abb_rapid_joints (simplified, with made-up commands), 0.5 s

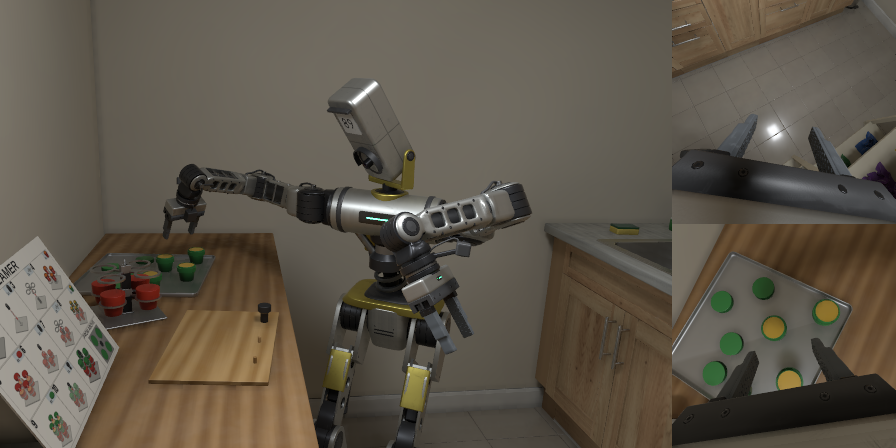R joints 91 125 -78 115 -114 109 97, 127 -630 139, -22 -43 -88, -91 41 3, 74. L joints 116 25 -119 68 -94 99 114, 572 298 179, 11 58 -81, 98 -19 0, 72. Torso joints 364. Base. Camera 1516 439 607, -90 -36 -24, -38 92 4
T_ROB_R: MoveAbsJ [91.0,124.5,-77.6,115.2,-113.6,109.3,96.9], v10, fine, tool0;
T_ROB_R: g_MoveTo 74.0;
T_ROB_L: MoveAbsJ [115.9,24.6,-119.3,67.7,-94.3,98.8,113.6], v10, fine, tool0;
T_ROB_L: g_MoveTo 71.8;
Set_torso [364.4];
Set_base [0.0,0.0,0.0];

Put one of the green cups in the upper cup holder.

T_ROB_R: MoveAbsJ [76.9,136.5,-82.6,108.9,-108.5,98.7,114.7], v300, fine, tool0;
T_ROB_L: MoveAbsJ [115.9,24.6,-119.3,67.6,-94.3,98.8,113.4], v10, fine, tool0;
Set_torso [362.8];
